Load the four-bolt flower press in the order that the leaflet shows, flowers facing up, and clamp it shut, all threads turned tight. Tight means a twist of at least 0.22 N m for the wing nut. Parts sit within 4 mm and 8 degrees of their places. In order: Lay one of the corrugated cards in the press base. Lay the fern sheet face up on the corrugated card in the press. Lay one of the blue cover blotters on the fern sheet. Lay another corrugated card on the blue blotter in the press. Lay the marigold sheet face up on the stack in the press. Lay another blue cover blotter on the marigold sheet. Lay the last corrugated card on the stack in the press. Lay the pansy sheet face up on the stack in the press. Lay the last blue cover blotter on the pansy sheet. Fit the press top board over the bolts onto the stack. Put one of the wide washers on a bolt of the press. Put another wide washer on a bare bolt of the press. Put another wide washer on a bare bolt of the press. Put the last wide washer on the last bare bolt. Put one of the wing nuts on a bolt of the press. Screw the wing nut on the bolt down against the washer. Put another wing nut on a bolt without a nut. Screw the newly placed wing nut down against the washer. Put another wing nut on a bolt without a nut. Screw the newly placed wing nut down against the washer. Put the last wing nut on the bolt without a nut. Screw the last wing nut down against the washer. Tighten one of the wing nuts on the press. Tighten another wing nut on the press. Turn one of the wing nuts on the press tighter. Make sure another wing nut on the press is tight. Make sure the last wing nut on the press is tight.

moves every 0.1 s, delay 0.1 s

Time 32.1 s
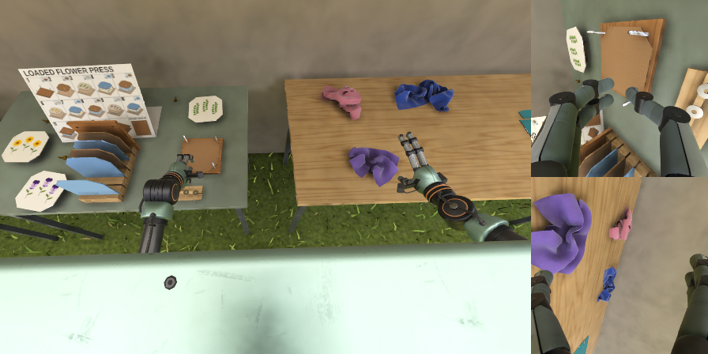C563 R612651342490540591469412535126t500407634i512593636m488593636e632580227 L429672348497567574502574433014t500516646i512485647m488485647e432629225

Rt500497497
hold
R499499499500501500500t500502502i500497502m500497502 L499499499
R500500501498504505500t500505505i500494504m500494504 L494493494498500501500
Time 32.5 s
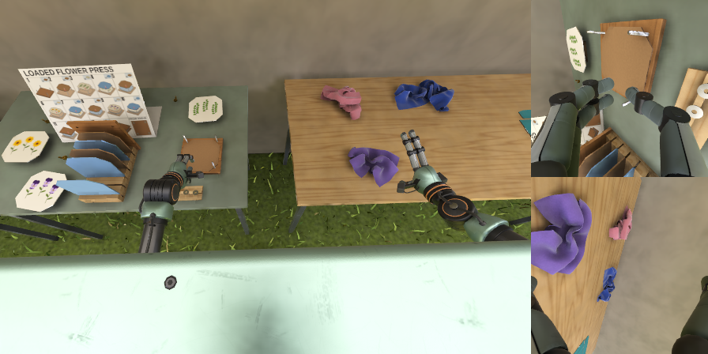C563 R612651342490540591469412535126t500398626i512602629m488602629e632580227 L429672348497567574502574433014t500516646i512485647m488485647e432629225

R500501503494507511500 L489485487495499502500
R499502504492508514500t500502501i500499501m500499501 L486480483493499503500
R499502505492508515500t500508505i500494504m500494504 L485479483493499504500
R500502505493509515500t500501501i500498501m500498501 L486480484493499504500
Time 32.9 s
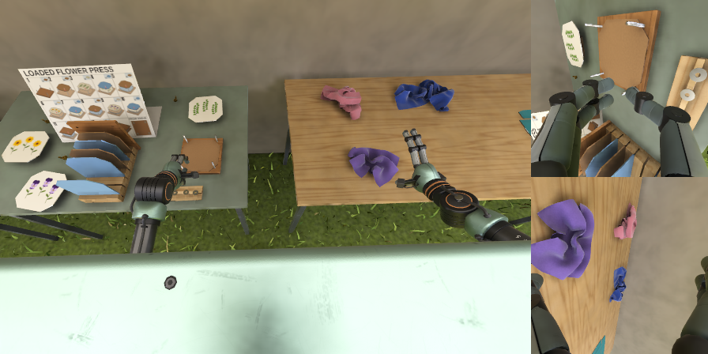C563 R612652343492546589484412544126t500403630i512597632m488597632e632580228 L425667343494572569500570428014t500516646i512485647m488485647e427628223

R500503504494510514500 L486479483492498503500
R500504504494511514500 L485479483492498503500
R500503504494512515500i500501499m500501499 L484478482492499504500
R499504504494515517500 L487483485494499503500
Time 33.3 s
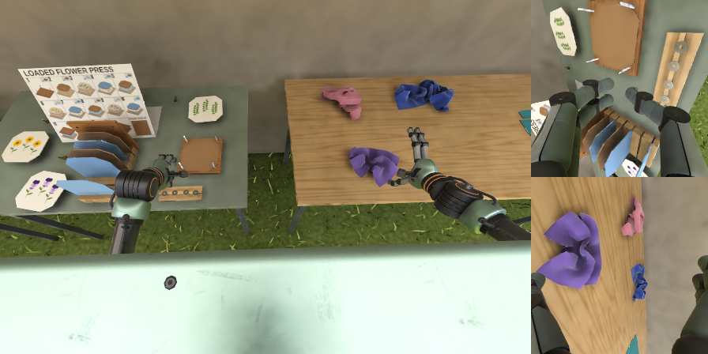C563 R612654345494552585507415552126t500404631i512594634m488594634e631584229 L420659337490578562499562422014t500516646i512485647m488485647e418625222

R499508505493520522500 L493491492
R499510506492525525500 L498498498499500501500
R500511507492528526500
R500511506491529526500 L500499500500500500500
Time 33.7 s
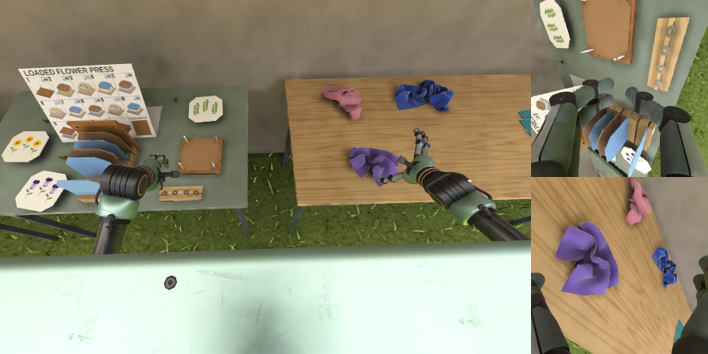C563 R613657349501561580551431552126t500404631i512595633m488595633e626593230 L416654332486582556497556417014t500516646i512485647m488485647e413624223

R500511505490531526500
R500511505487533526500 L499499499
R500511506483535526500
R501511507479537524500
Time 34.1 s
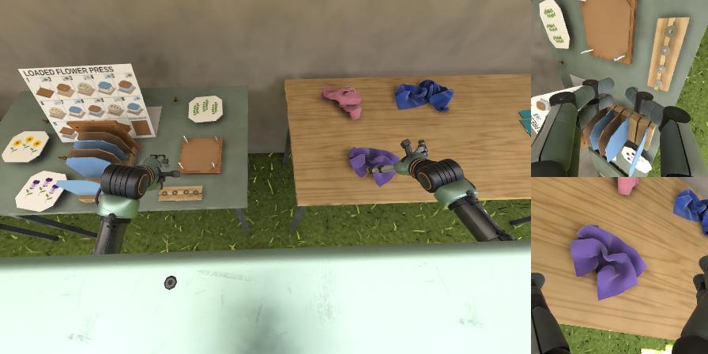C563 R613663351508572569587462530126t500404631i512595633m488595633e618604235 L416654332486582556497556417014t500516646i512485647m488485647e413624223

R501511507474539523500
R501510506473537519500
R500509505474533514500
R500508504475529510500
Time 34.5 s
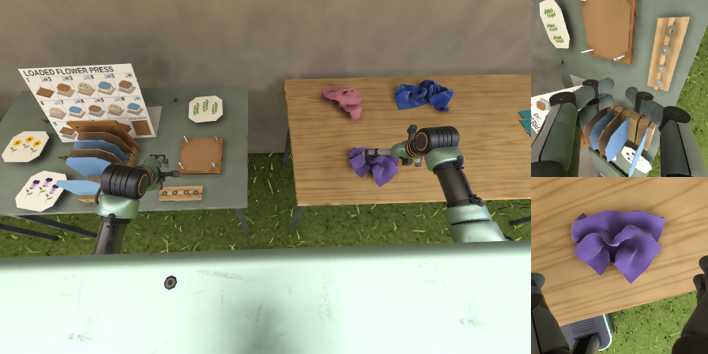C563 R614668354507593535598500481126t500404631i512595633m488595633e606613257 L416654332486582556497556417014t500516646i512485647m488485647e413624223

R500505503479522507500
R499501501489512504500
R500499498497503500500
hold
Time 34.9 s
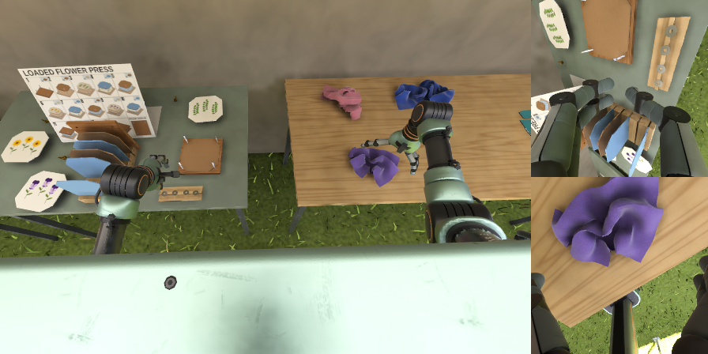C563 R613672354499600500583501444126t500404631i512595633m488595633e598610276 L416654332486582556497556417014t500516646i512485647m488485647e413623222

hold
hold
hold
R501500500 L499500501
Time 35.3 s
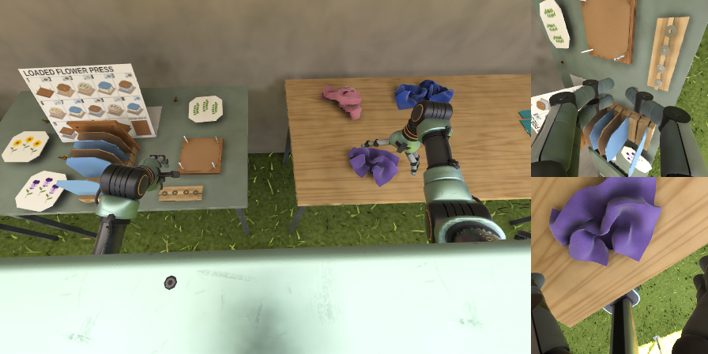C563 R613672355500600500583500444126t500404631i512595633m488595633e597611277 L416654332486582556497556417014t500516646i512485647m488485647e413623222

R501500500
hold
hold
hold
B502505507
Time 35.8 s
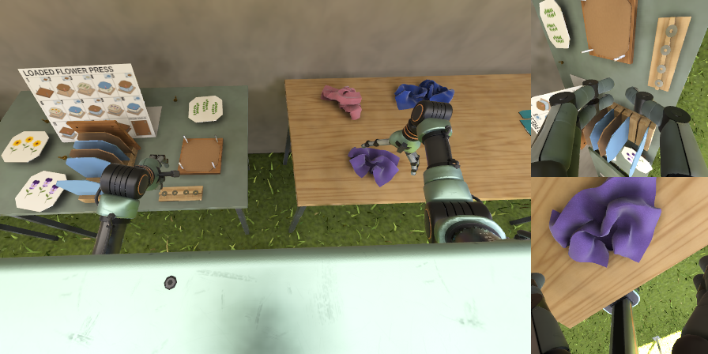C563 R614672355500600500583500444126t500404631i512595633m488595633e597610277 L416654332486582556497556417014t500516646i512485647m488485647e413624222

B505514521
B509525538
B512536552
B514543561
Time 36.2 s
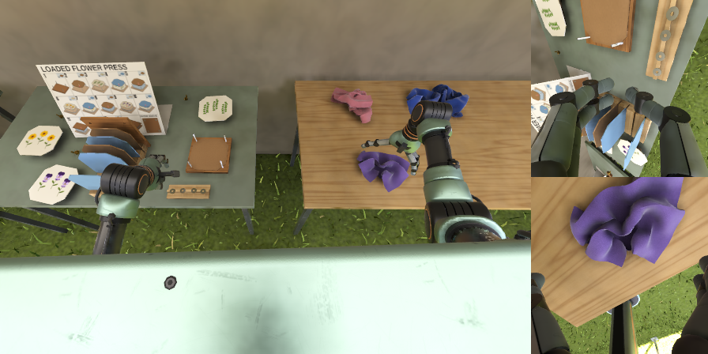C563 R613673355500600500583500444126t500404631i512595633m488595633e592610280 L415653332485582556497556417014t500516646i512485647m488485647e408624222

B514545566
B514544566
B512539558
B509531546
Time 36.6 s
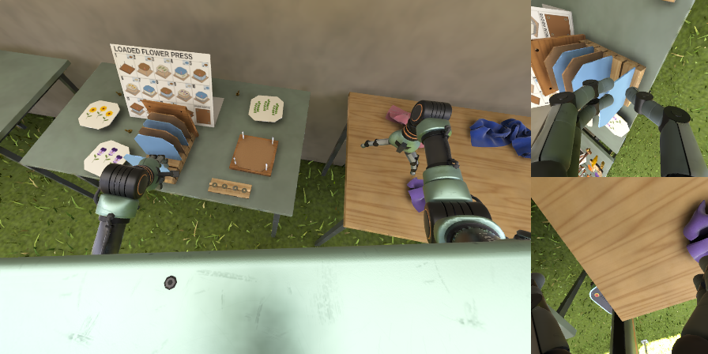C563 R614672354500600500583499444126t500404631i512595633m488595633e594610279 L416655332486582556497556417014t500516646i512485647m488485647e411623220

B506521532
B504509516
B506502508
B515501512
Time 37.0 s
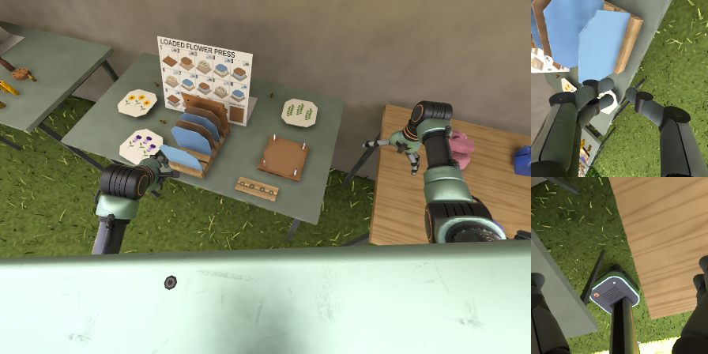C563 R615672354501600500583499444126t500404631i512595633m488595633e599610277 L417655332487582556497556417014t500516646i512485647m488485647e414623222

B527503523
B540506534
B549509542
B555510548
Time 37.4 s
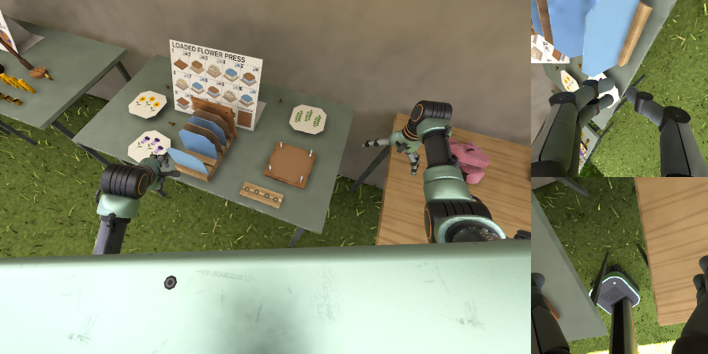C563 R613672356500600501583500444126t500404631i512595633m488595633e596611280 L415653333486581556497557418014t500516646i512485647m488485647e411624225

B558510551
B559510552
B555510549
B551509546
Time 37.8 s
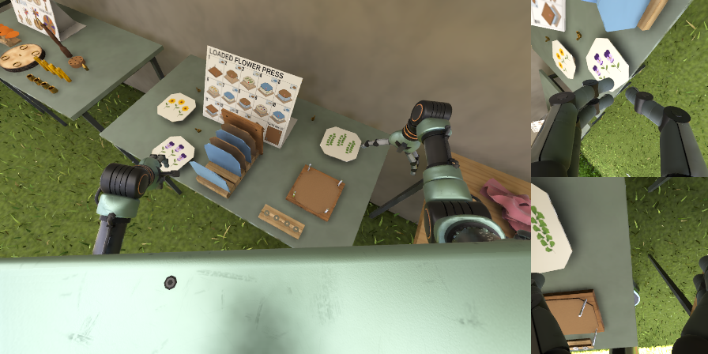C563 R614673354500600499583499444126t500404631i512595633m488595633e597610276 L416654332486582556497556417014t500516646i512485647m488485647e413623222

B544508540
B534506531
B523504520
B511501509
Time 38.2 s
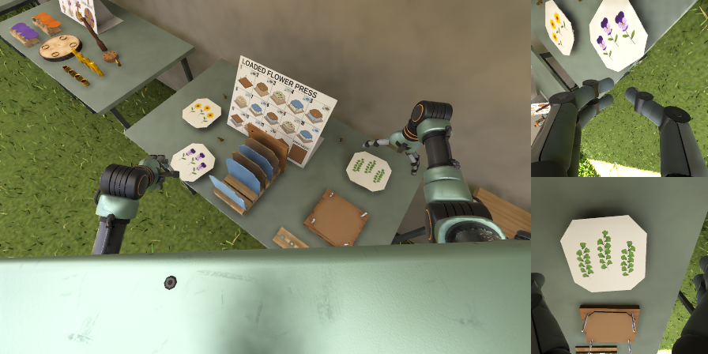C564 R614673354501600499583499444126t500404631i512595633m488595633e598610275 L416654331486582555497556417014t500516646i512485647m488485647e413623220

hold
hold
hold
hold
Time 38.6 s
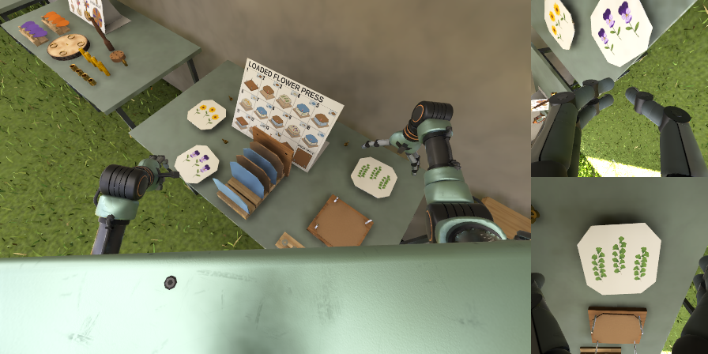C563 R614672354500600500583500444126t500404631i512595633m488595633e598611276 L416654331486582556497556417014t500516646i512485647m488485647e412623222

hold
hold
hold
hold
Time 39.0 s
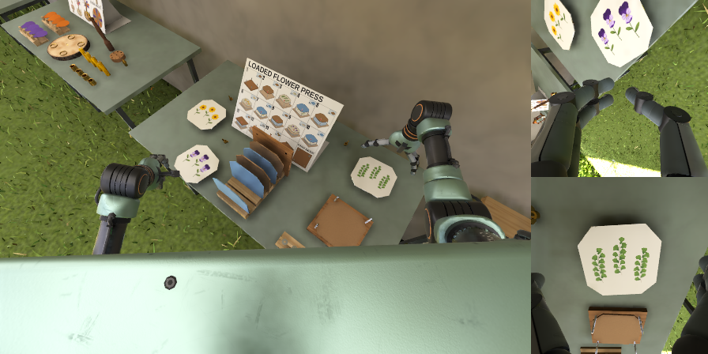C563 R614672355500600500583499444126t500404631i512595633m488595633e598610276 L416654332486582556497556417014t500516646i512485647m488485647e413624222

R495515490
R490531484
R489537484
R491535486
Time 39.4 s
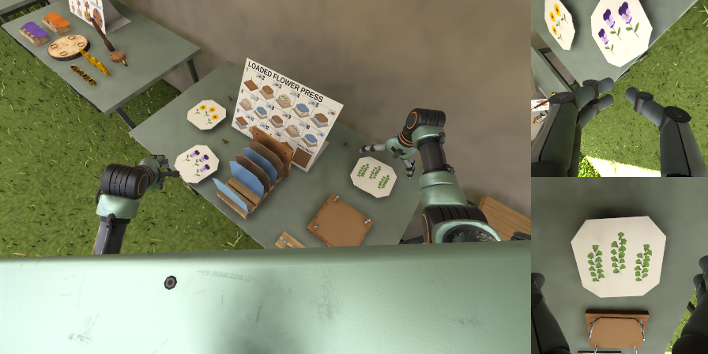C563 R612679352500600500583500444126t500404631i512595633m488595633e596613274 L416654332486582556497556417014t500516646i512485647m488485647e413623223

R494532491
R497525496
R499514498501500500500
hold
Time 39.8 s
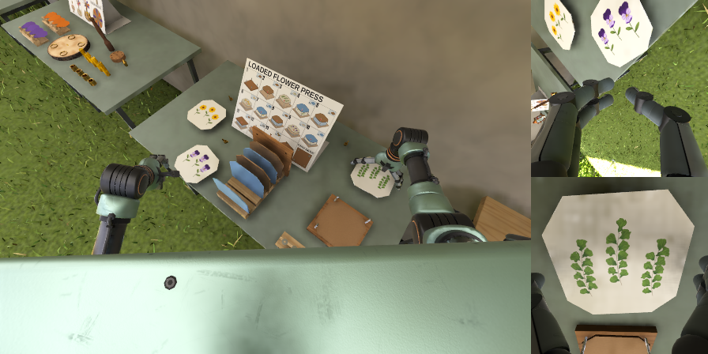C563 R609692348500600500583500444126t500404631i512595633m488595633e592616272 L416654332486582556497556417014t500516646i512485647m488485647e413624223

R500499499
hold
Rt500506505i500495503m500495503
Rt500513510i500488509m500488509
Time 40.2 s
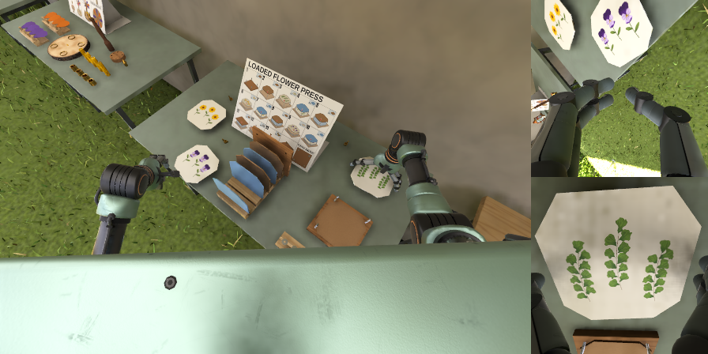C563 R609695348500600500583500444126t500404631i512595633m488595633e592616272 L416654332486582556497556417014t500516646i512485647m488485647e413624223

Rt500514510i500488509m500488509
Rt500509506i500489507m500489507
Rt500503502i500496502m500496502
Rt500507503i500494502m500494502
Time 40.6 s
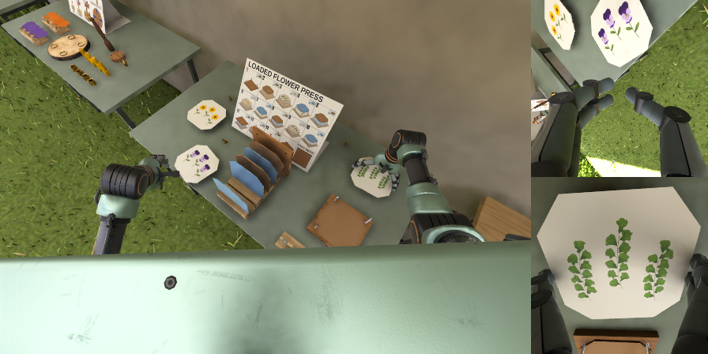C563 R609694348500600500583500444126t500413639i512587639m488587639e592616272 L416654332486582556497556417014t500516646i512485647m488485647e413624223

Rt500511506i500491504m500491504
Rt500513506i500490504m500490504
Rt500513506i500490505m500490505
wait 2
R500499499
R500498499
R500497499
R500496500
R500494500
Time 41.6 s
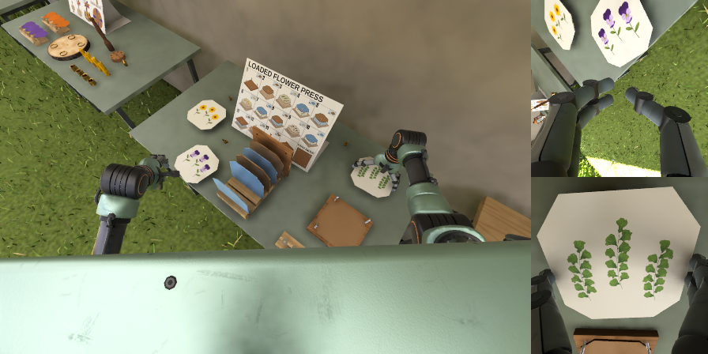C563 R609694348500600500583500444126t500414639i512586639m488587639e592616272 L416654332486582556497556417014t500516646i512485647m488485647e413624222

R499491499
R497483496
R495475492501501499500
R488473483504502497500
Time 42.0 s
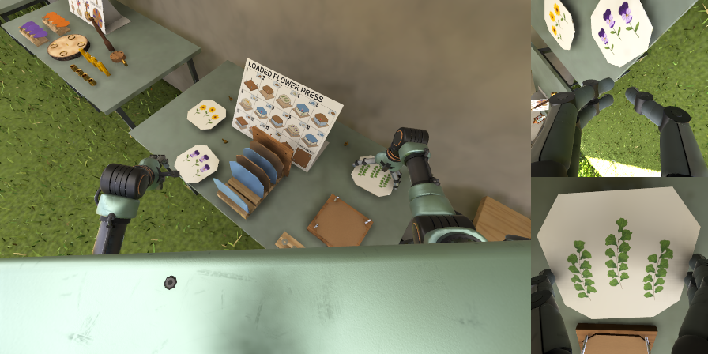C563 R609691348500600500583500444126t500414639i512586639m488587639e593616270 L416654332486582556497556417014t500516646i512485647m488485647e413624222

R480475473506503496500
R473477466507503495500
R469480461508503494500
R466488458509504494500
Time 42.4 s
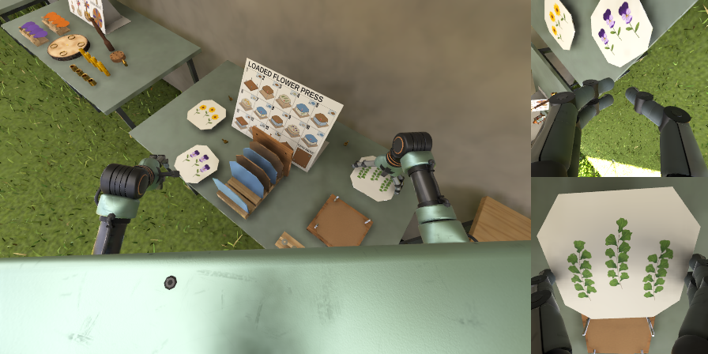C563 R603680339505600507581500442126t500414639i512586639m488587639e597619253 L416654332486582556497556417014t500516646i512485647m488485647e413623222

R464496456509504494500
R473499467507503495500
R486499484
hold
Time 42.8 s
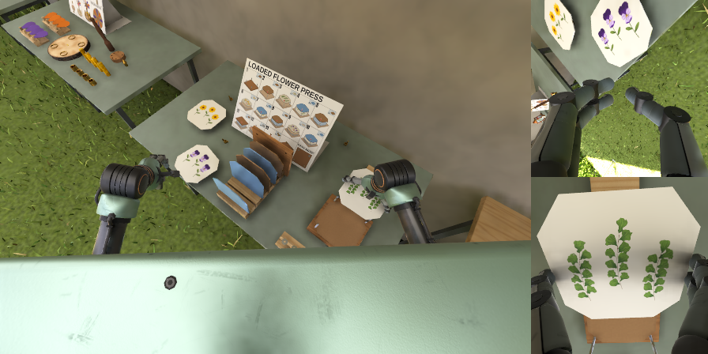C563 R589677322515597519578500437126t500414639i512586639m488587639e591623231 L416654332486582556497556417014t500516646i512485647m488485647e413624223

R501500501
hold
hold
hold
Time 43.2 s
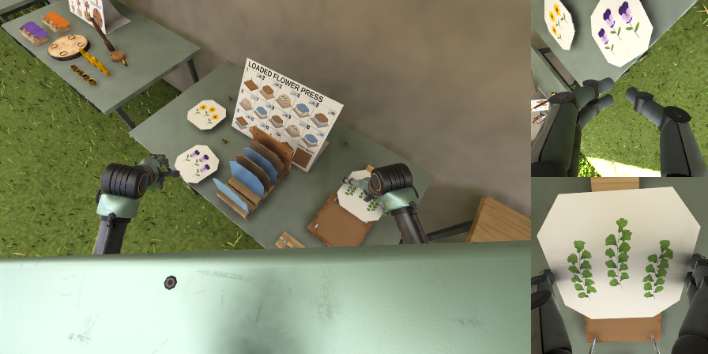C563 R587677320517597520577500437126t500414639i512586639m488587639e590623230 L416654332486582556497556417014t500516646i512485647m488485647e413624223

R500498498
R500499498
hold
hold
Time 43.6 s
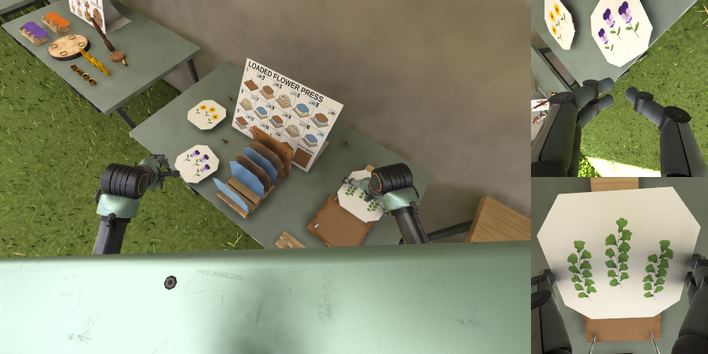C563 R587676320517597520577500437126t500414639i512586639m488587639e590623230 L416654332486582556497556417014t500516646i512485647m488485647e413624223

hold
R488502485499500501500 L500499499
R476505472498500502500
R471507466498501502500
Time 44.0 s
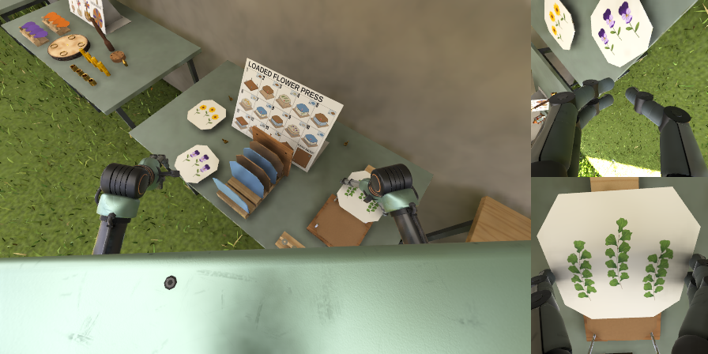C563 R585677318516597520577500437126t500414639i512586639m488587639e588623228 L416654332486582556497556417014t500516646i512485647m488485647e413624223

R471507467498501501500
R476509472
R482511479499500501500
R487511485
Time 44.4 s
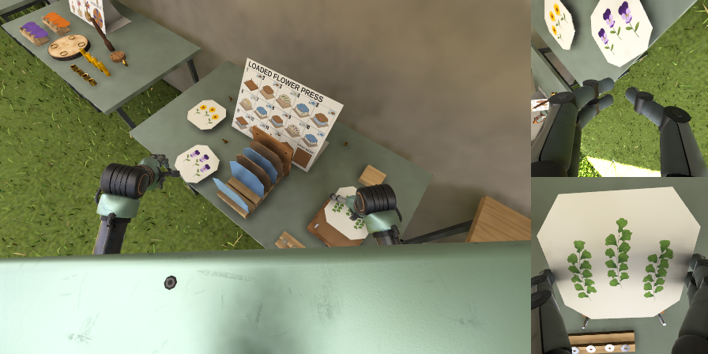C563 R575680306514598517577500436126t500414639i512586639m488587639e574624216 L416654333486582556497556417014t500516646i512485647m488485647e413624223

R491511488
R494510491499500501500
R496509494497500502500
R499511498495500504500
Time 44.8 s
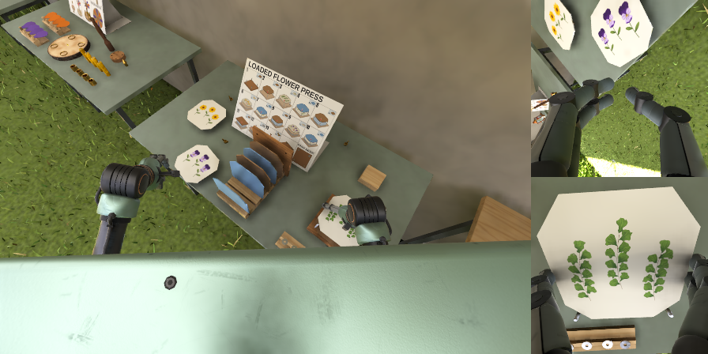C563 R569686299513598516577500436126t500414639i512586639m488587639e567624211 L416654332486582556497556417014t500516646i512485647m488485647e413624223

R501513501494500506500
R502515501493500506500
R502515501494500505500
R501514500495500504500
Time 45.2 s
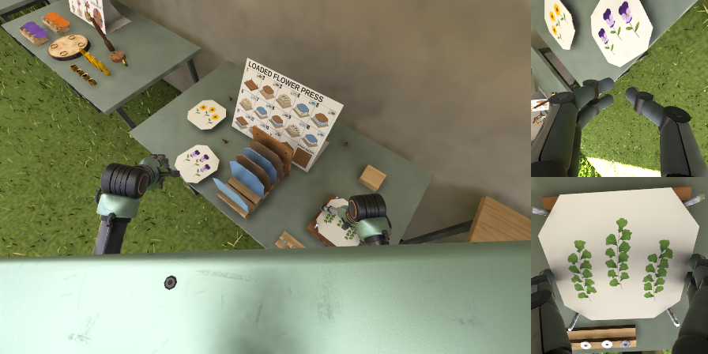C563 R569691299506600507577500436126t500414639i512586639m488587639e572625216 L416654332486582556497556417014t500516646i512485647m488485647e413624223

R500513499495500504500
R500507499
R501502499499500501500
hold
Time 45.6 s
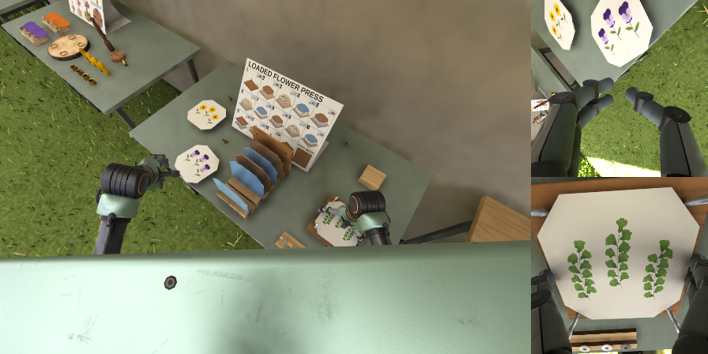C563 R569697299501600501577500436126t500414639i512586639m488586639e574626220 L416654332486582556497556417014t500516646i512485647m488485647e413624223

hold
Rt500509505i500493504m500493504
Rt500503501i500498501m500498501
Rt500499499i500501499m500501499
Rt500498498i500502498m500502498
Rt500497498i500503498m500503498
Rt500496497i500504497m500504497
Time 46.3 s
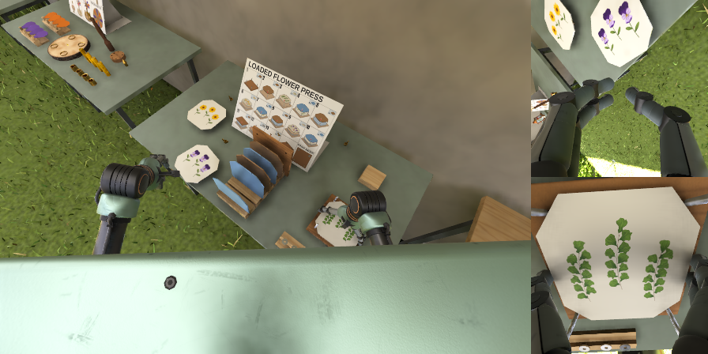C563 R569697299500600500577500436126t500412637i512588638m488588638e575626221 L416654332486582556497556417014t500516646i512485647m488485647e413624223

Rt500491492i500509494m500509494
Rt500492493i500507495m500507495
Rt500495496
hold
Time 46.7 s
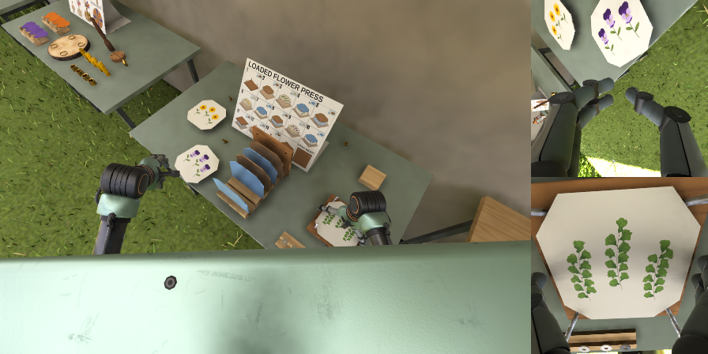C563 R569697299501600500577500436126t500404631i512595633m488595633e575626221 L416654332486582556497556417014t500516646i512485647m488485647e413624223

R500496500
R500481500
R500465499
R500458499
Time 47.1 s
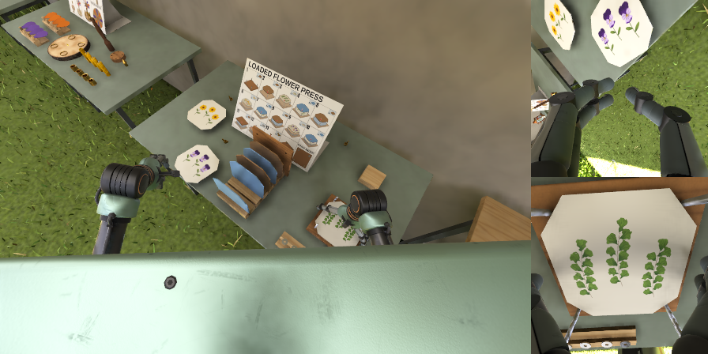C563 R569694299501600500577500436126t500402630i512596633m488596632e575625220 L416654332486582556497556417014t500516646i512485647m488485647e413624223

R500460499
R500476499
R500491499
hold
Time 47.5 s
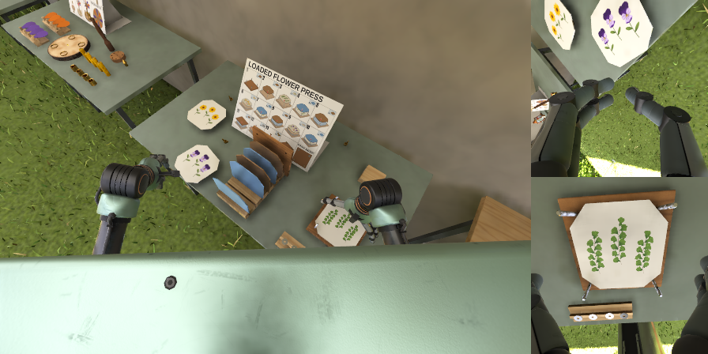C563 R569679299501600501577500436126t500402630i512596633m488596632e580624220 L416654333486582556497556417014t500516646i512485647m488485647e413624223

hold
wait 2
R501500500
hold
hold
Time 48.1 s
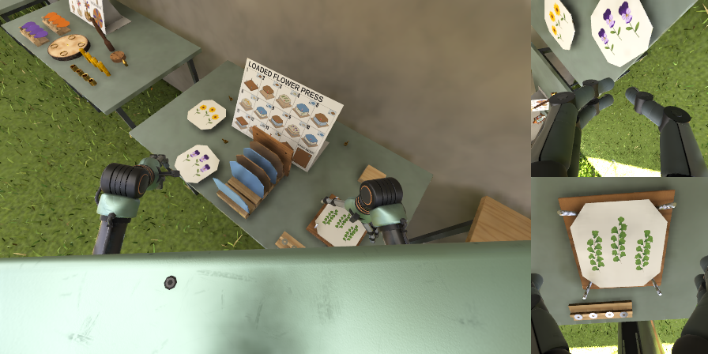C563 R569678299501600500577500436126t500402630i512596633m488596632e580624220 L416654332486582556497556417014t500516646i512485647m488485647e413624223

R500500499
hold
hold
B497500498
B488499490
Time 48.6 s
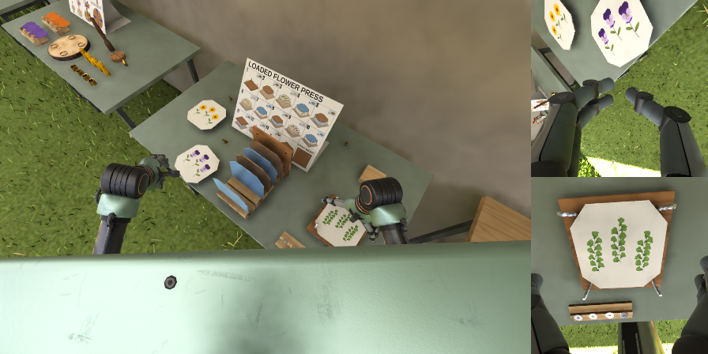C563 R569679299501600500577500436126t500402630i512596633m488596632e580624220 L416654332486582556497556417014t500516646i512485647m488485647e413624223

B475499480
B463499470
B452499461
B443499455
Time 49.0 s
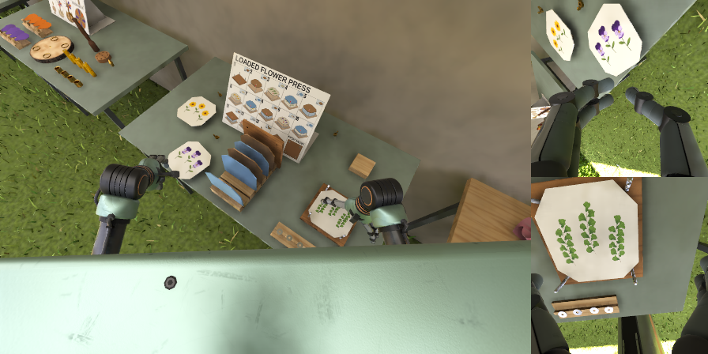C564 R569679297501600500577499436126t500402630i512596633m488596632e580624221 L416654331486582555497556417014t500516646i512485647m488485647e413623221

B439499452
B436499448
B438499449
B443499453
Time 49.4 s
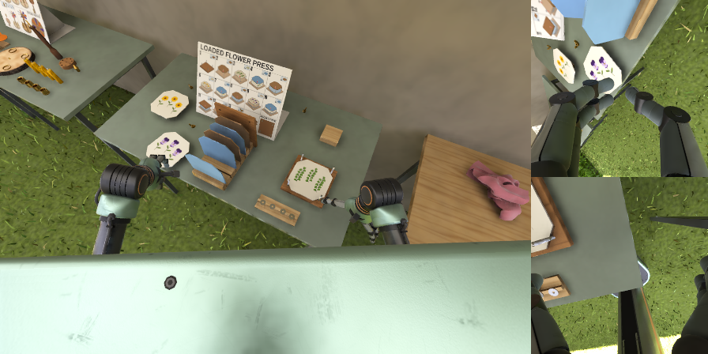C563 R569679299500600500577500436126t500402630i512596633m488596632e580624220 L416654332486582556497556417014t500516646i512485647m488485647e413624223

B449499458
B458499465
B467499473
B481499484
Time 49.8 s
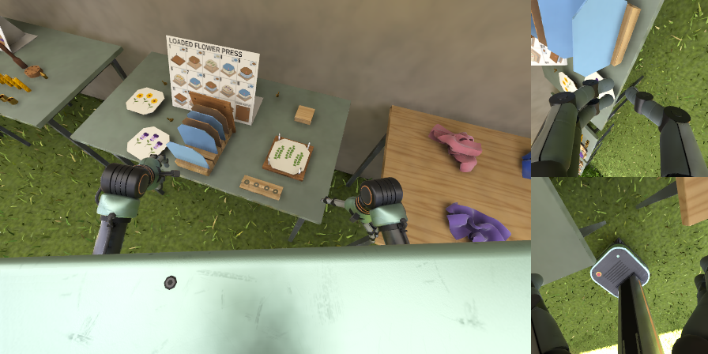C563 R569678300500600501577500436126t500402630i512596633m488596632e580624224 L416654333486582556497556417014t500516646i512485647m488485647e413624225

B493499492
B502492488
B507479474
B509465457
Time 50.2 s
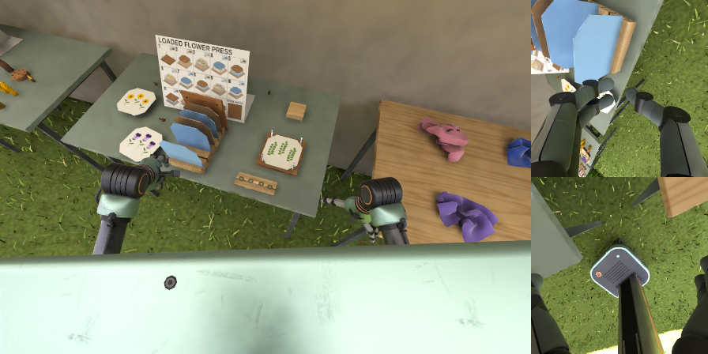C563 R570678300501600500577499436126t500402630i512596633m488596632e581625222 L417655333486582556497556417014t500516646i512485647m488485647e414624223

B510454444
B510449437
R504500498 B510448435
B510451439
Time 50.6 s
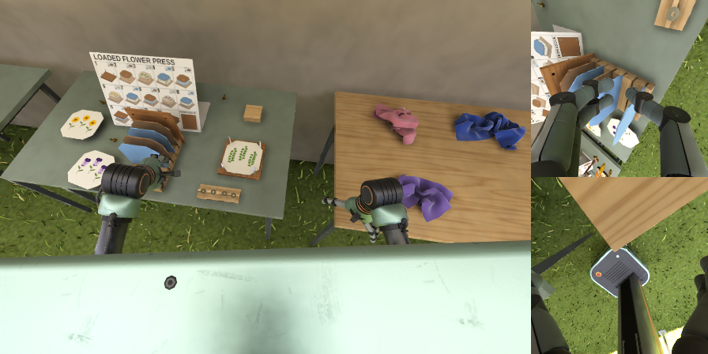C563 R569679299500600500577500436126t500402630i512596633m488596632e577624221 L416654332486582556497556417014t500516646i512485647m488485647e410624219

B509459448
B507469460
B504483477
hold
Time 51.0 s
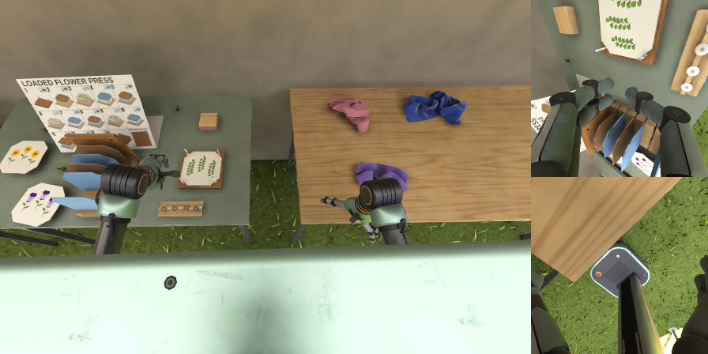C563 R568679299500600500577500436126t500402630i512596633m488596632e577624220 L415654332486582556497556417014t500516646i512485647m488485647e410624221

hold
hold
hold
hold
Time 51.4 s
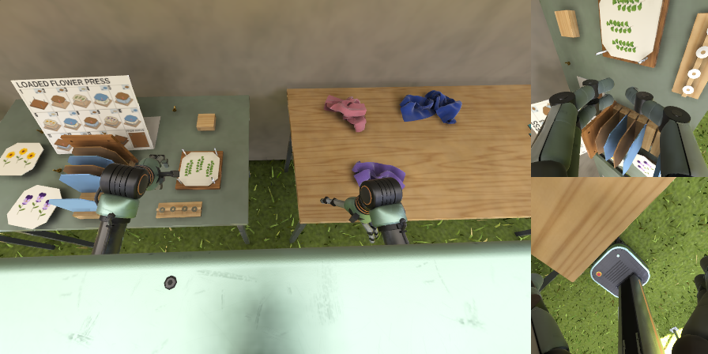C563 R569678299501600500577500436126t500402630i512596633m488596632e580625221 L416654332486582556497556417014t500516646i512485647m488485647e413623223

hold
hold
hold
hold
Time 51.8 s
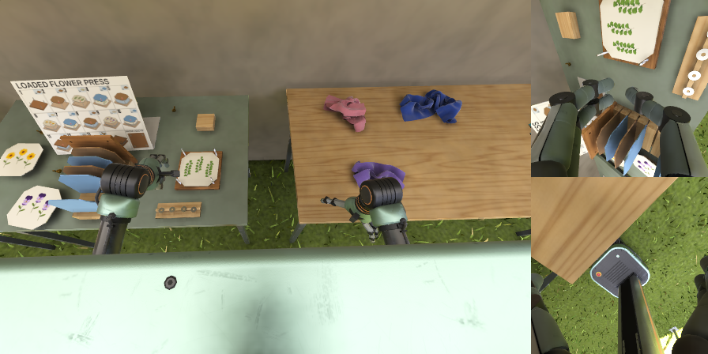C563 R569679299500600500577500436126t500402630i512596633m488596632e579624220 L416654332486582556497556417014t500516646i512485647m488485647e412624223

L481495498496500499500
L464491497492500498500
L455490497490500497500
L453490497489500497500
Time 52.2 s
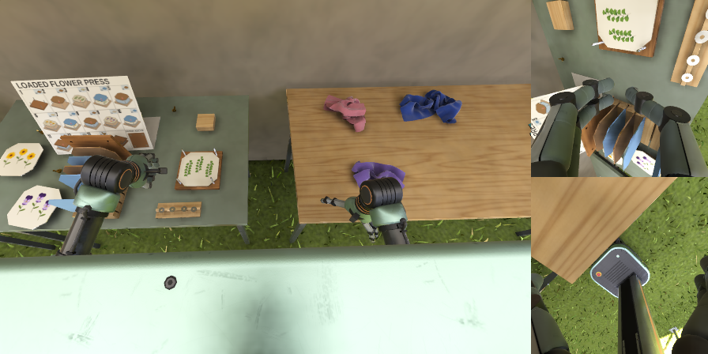C563 R569679299500600500577500436126t500402630i512596633m488596632e580624221 L406652332487586550498550413014t500516646i512485647m488485647e398617226

L452489496489500497500
L449490495488500497500
L445491495487500497500
L444493496487500497500
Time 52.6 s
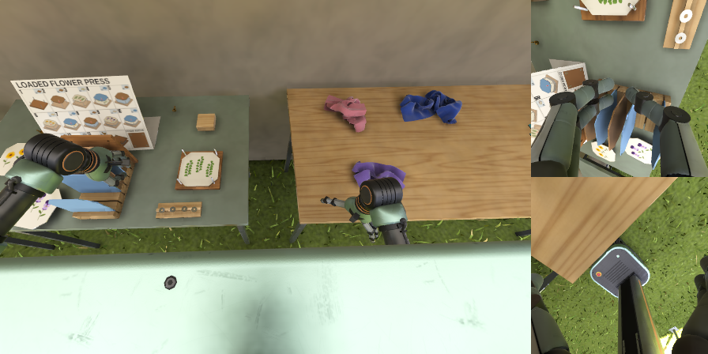C563 R569678299501600500577500436126t500402630i512596633m488596632e580624220 L388649330491593536500536407014t500516646i512485647m488485647e373591232

L441497496487500497500
L441501496487499497500
L442504496487499497500
L447505496488500497500
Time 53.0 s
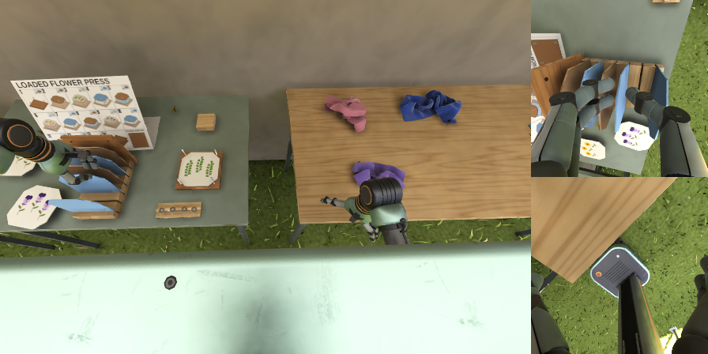C563 R569678299501600500577500436126t500402630i512596633m488596632e580624220 L359648328497599514502515401014t500516646i512485647m488485647e369584239

L452506496489500498500
L466504496491500499500
L486502497
hold
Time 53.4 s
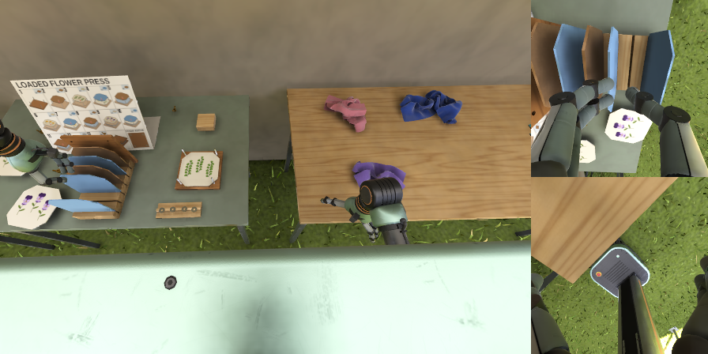C563 R569678299501600500577500436126t500402630i512596633m488596632e580624220 L341651326501600500502500400014t500516646i512485647m488485647e374590253

hold
hold
hold
hold
